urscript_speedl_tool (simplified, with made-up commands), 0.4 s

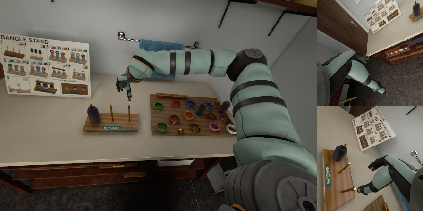R -100 338 431, -1 100 1, -69 -1 72, 60, tips 13 3 105, 18 75 105, 3 75 105. L -454 214 -147, 0 100 0, 59 0 -81, 81, tips 13 10 103, 18 -89 104, 3 -90 105. Base. Head -37 31. Camera 519, 10 66 74, 99 -14 0

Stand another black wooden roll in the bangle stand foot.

right: speedl(in_tool([-0.198, -0.115, -0.025, 0.00, 0.01, 0.37]), a=5)
right: rq_move(65)
right: set_thumb([0.000, 0.000, 0.000])
right: set_index([0.000, 0.000, 0.000])
right: set_middle([0.000, 0.000, 0.000])
left: speedl(in_tool([0.001, 0.000, 0.000, 0.00, 0.00, 0.00]), a=5)
left: rq_move(0)
left: set_thumb([0.000, 0.000, 0.000])
left: set_index([0.000, 0.000, 0.000])
left: set_middle([0.000, 0.000, 0.000])
set_base([0.000, 0.000, 0.000])
set_head([0.00, 0.00])
